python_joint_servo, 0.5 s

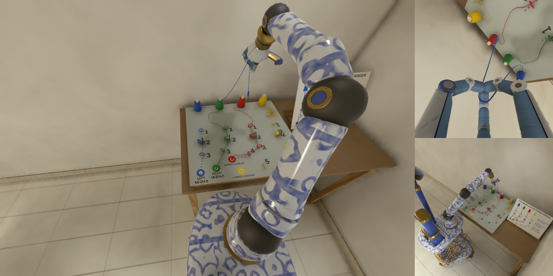R joints 46 32 56 66 -32 59 -104, 685 -137 1126, 58 -6 -81, -23 94 -24, 0, tips 0 -7 133, 6 4 134, -7 4 133. Torso joints 438. Base. Head -6 51. Camera 16 142 1456, 62 -7 -78, -11 -99 0
arm.servo_j([0.807, 0.558, 0.973, 1.149, -0.565, 1.026, -1.812])
arm.gripper.move(0.000)
arm.move_thumb(0.000, -0.007, 0.133)
arm.move_index(0.006, 0.004, 0.134)
arm.move_middle(-0.007, 0.004, 0.133)
torso.move(0.438)
base.move(0.000, 0.000, 0.000)
head.move(-0.113, 0.897)

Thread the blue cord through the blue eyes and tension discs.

arm.servo_j([0.812, 0.523, 0.984, 1.193, -0.546, 1.030, -1.799])
arm.move_thumb(0.000, -0.003, 0.131)
arm.move_index(0.000, 0.000, 0.130)
arm.move_middle(-0.003, 0.002, 0.130)
head.move(-0.111, 0.897)
